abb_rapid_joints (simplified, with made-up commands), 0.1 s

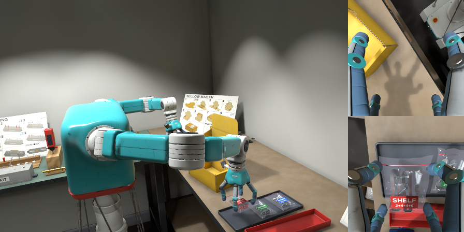R joints 77 76 -85 102 94 -72 80, 461 -374 896, 1 0 -100, 77 -64 1, 85, tips 0 -51 123, 46 0 123, 0 47 123, -52 0 123. L joints 71 49 -58 121 86 -80 94, 383 88 962, 5 -33 -94, -99 -17 1, 126, tips 0 73 123, 73 0 123, 0 -73 123, -73 0 123. Torso joints 427. Base. Camera 27 -1158 1461, 26 93 -26, 95 -29 -8
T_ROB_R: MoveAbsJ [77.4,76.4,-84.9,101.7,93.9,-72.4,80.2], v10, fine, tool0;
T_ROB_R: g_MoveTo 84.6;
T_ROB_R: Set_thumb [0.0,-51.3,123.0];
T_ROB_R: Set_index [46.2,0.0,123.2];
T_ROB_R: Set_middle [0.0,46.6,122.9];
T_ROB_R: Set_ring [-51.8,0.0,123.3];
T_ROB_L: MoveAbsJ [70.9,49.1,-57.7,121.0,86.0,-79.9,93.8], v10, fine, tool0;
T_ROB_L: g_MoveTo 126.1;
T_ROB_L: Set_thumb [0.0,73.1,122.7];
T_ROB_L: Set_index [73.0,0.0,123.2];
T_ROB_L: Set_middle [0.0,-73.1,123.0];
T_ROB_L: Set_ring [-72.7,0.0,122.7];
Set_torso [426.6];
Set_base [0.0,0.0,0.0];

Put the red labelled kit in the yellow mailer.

T_ROB_R: MoveAbsJ [77.4,76.0,-84.9,101.2,94.0,-72.5,80.1], v20, fine, tool0;
T_ROB_R: g_MoveTo 70.0;
T_ROB_R: Set_thumb [0.0,-22.0,117.6];
T_ROB_R: Set_index [4.1,0.0,108.2];
T_ROB_R: Set_middle [-1.0,3.7,108.0];
T_ROB_R: Set_ring [-4.9,0.0,109.3];
T_ROB_L: MoveAbsJ [70.8,49.1,-57.7,120.6,86.0,-79.8,93.4], v20, fine, tool0;
T_ROB_L: Set_thumb [0.0,73.0,122.8];
T_ROB_L: Set_index [73.2,0.0,123.0];
T_ROB_L: Set_middle [0.0,-73.0,123.1];
T_ROB_L: Set_ring [-72.8,0.0,122.7];
Set_base [6.2,-0.1,0.4];
